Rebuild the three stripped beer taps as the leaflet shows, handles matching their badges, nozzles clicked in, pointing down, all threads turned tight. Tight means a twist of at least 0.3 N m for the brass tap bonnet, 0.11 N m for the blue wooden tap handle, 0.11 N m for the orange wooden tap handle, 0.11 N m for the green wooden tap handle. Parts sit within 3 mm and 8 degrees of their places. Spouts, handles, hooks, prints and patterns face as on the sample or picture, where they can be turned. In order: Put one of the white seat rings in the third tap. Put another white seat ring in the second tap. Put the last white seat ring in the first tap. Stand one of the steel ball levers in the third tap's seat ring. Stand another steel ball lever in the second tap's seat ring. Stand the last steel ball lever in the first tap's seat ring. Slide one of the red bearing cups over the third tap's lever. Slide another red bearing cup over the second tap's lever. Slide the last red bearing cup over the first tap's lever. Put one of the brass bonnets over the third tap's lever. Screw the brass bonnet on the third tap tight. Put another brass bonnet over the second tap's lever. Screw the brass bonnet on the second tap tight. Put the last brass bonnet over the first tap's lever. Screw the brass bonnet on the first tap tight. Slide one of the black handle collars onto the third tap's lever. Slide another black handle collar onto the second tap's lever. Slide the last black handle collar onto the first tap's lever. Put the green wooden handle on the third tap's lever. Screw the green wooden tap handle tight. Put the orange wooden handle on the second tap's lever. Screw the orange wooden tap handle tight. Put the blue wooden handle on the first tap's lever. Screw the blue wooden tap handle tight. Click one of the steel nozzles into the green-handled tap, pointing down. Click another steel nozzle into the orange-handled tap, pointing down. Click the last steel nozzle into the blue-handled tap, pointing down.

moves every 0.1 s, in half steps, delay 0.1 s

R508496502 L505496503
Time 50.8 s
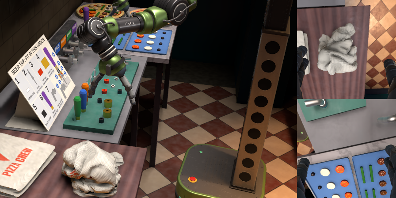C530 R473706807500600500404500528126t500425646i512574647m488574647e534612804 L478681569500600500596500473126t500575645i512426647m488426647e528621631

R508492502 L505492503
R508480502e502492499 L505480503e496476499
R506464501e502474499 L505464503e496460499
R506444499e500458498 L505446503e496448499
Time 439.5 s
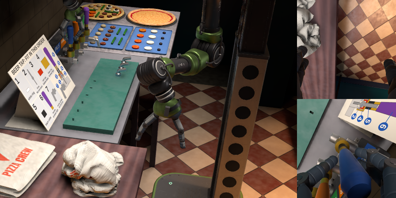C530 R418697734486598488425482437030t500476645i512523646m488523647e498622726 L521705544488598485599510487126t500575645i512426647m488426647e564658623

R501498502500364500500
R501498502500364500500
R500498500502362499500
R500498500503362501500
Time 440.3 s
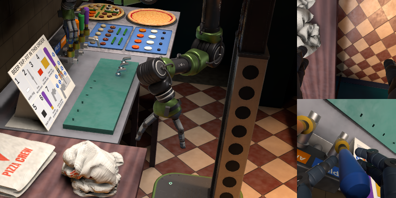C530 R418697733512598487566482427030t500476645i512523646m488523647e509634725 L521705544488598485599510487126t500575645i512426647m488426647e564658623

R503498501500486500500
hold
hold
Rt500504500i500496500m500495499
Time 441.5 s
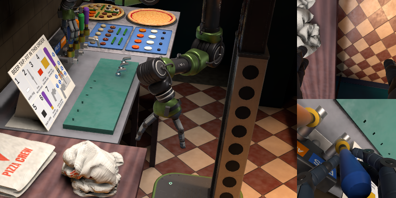C530 R418697734511598486557482420018t500481645i512517646m488517646e508633725 L521705544488598485599510487126t500575645i512426647m488426647e564658623

R505498503501634502500
R506498500500636500500t500514494i500491497m500489496
R506498500500636500500t500514494i500490496m500488495
R506498500502636499500
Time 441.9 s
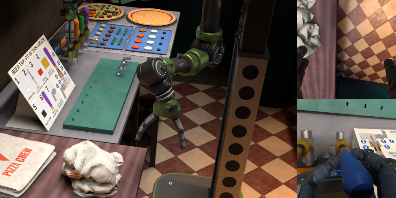C530 R418697734497598482481482403016t500483645i512516646m488516647e503628725 L521705544488598485599510487126t500575645i512426647m488426647e564658623

R506498500502636499500
R506496498502636499500
R506496498500636500500
R504496499500636500500
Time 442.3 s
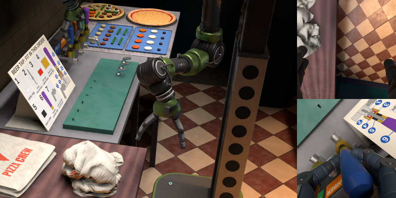C530 R418697733485598491417482447016t500483645i512516646m488516646e497620726 L521705544488598485599510487126t500575645i512426647m488426647e564658623

R504498499500636500500
R504498499500636500500
R504496499498636501500
R504496499498636501500
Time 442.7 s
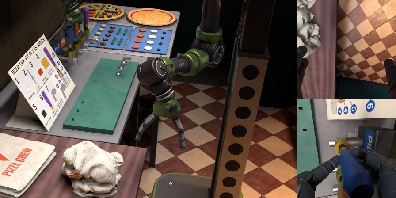C530 R418697733483598505404482523016t500483645i512516646m488516646e495618729 L521705544488598485599510487126t500575645i512426647m488426647e564658623

R502496499498636501500
R501498497500636500500
R501498497500636500500
R502498499498636501500
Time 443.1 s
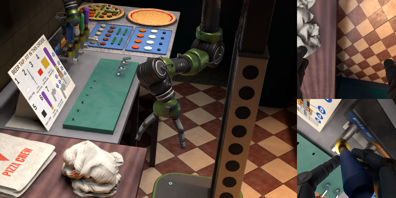C530 R418697733491598516451482585016t500484645i512516646m488516646e499623730 L521705544488598485599510487126t500575645i512426647m488426647e564658623

R500498500498636501500
R501498502498636501500
R500498500498628501500
R502498499498592501500
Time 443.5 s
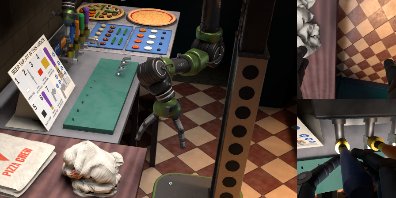C530 R418697733505598517528482594016t500483645i512516646m488516646e506630731 L521705544488598485599510487126t500575645i512426647m488426647e564658623

R502498499
hold
hold
hold
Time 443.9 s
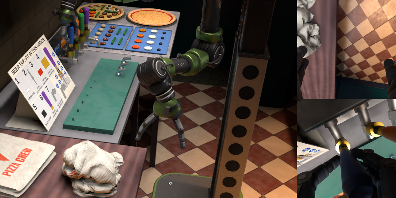C530 R418697733508599515547483587016t500483645i512516646m488516646e507632730 L521705544488598485599510487126t500575645i512426647m488426647e564658623

Rt500507497i500495498m500494498
R503498501502498499500t500499500i500499500m500499500
Rt500499500i500501500m500502500
R503498501500490500500t500498500i500503500m500503500
R504498501500456500500t500497500i500504500m500504500
R506498500500416500500t500497500i500504500m500504500
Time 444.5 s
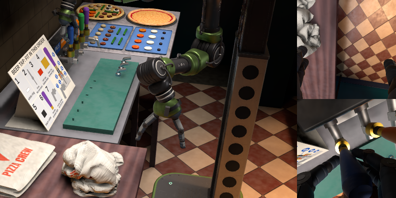C530 R418697733508598516544482588021t500481645i512518646m488519647e507631730 L521705544488598485599510487126t500575645i512426647m488426647e564658623

R506498500500386500500
R508498499500376500500t500498500
R506498500498374501500t500498500i500501500
R506498500498372501500i500501500m500501500
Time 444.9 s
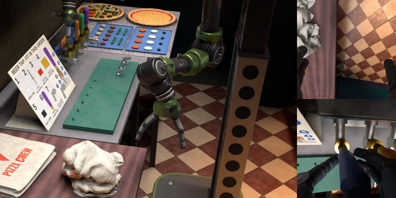C530 R418697733496598518482482597027t500478645i512521646m488522647e502626731 L521705544488598485599510487126t500575645i512426647m488426647e564658623

R507496502499372498500
R507496502499372498500
R505496503499374498500
R505498503500374500500i500501500
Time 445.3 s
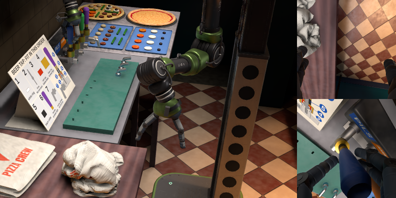C530 R419697733485598510420482557029t500477645i512522646m488523647e496619730 L521705544488598485599510487126t500575645i512426647m488426647e564658623

R505498503500372500500
R505498503500372500500
R503496503500372500500
R503498503500374500500
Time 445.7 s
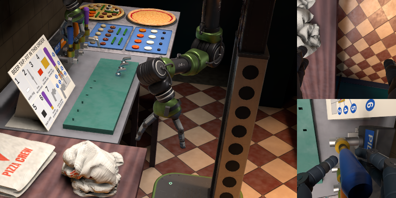C530 R418697734482598497403482486029t500477645i512523646m488523647e495618727 L521705544488598485599510487126t500575645i512426647m488426647e564658623

R503498503502372499500
R503498503502372499500
R501498502502372499500
R501498502500374500500
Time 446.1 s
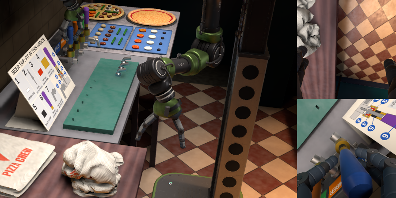C530 R418697734489598486439482423029t500476645i512523646m488523647e500624725 L521705544488598485599510487126t500575645i512426647m488426647e564658623

R501498502500374500500
R501498502500374500500
R500500500500372500500
R500500500501372502500
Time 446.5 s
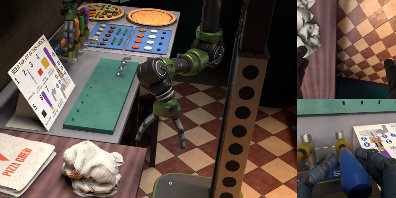C530 R418697734502598482509482402029t500476645i512523646m488523647e505630725 L521705544488598485599510487126t500575645i512426647m488426647e564658623

R500498500501372502500
R500498500501380502500
R500498500501416502500
R501498502501456502500
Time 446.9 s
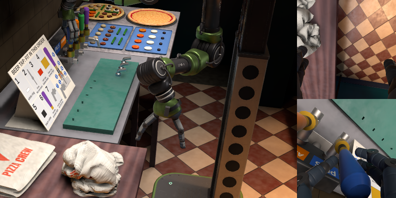C530 R418697734514598488573482434029t500476645i512523646m488523647e510634725 L521705544488598485599510487126t500575645i512426647m488426647e564658623

hold
hold
hold
R503498501500502500500t500504500i500497500m500496500
Ri500496500m500495500
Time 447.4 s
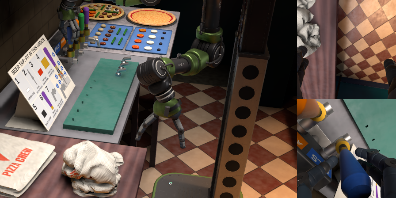C530 R418697734514598490580483442029t500477645i512523646m488523647e510635726 L521705544488598485599510487126t500575645i512426647m488426647e564658623

R503498501500504500500t500504500i500496500m500495500
Rt500504500i500496500m500495500
R504498499500504500500t500504500i500496500m500495500
R504498499500510500500t500499500i500496500m500499499
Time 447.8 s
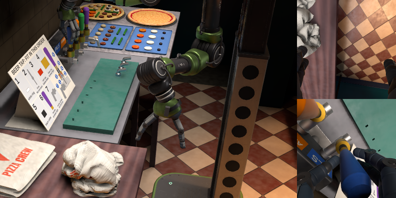C530 R418697734514598490579483441020t500481645i512519646m488518647e510635726 L521705544488598485599510487126t500575645i512426647m488426647e564658623

R504500501500546500500t500499500i500496500m500500499
R505500503500586500500t500506498i500497499m500494498
R505500503500618500500t500519492i500490496m500485495
R505498503500628500500t500529486i500482492m500477491
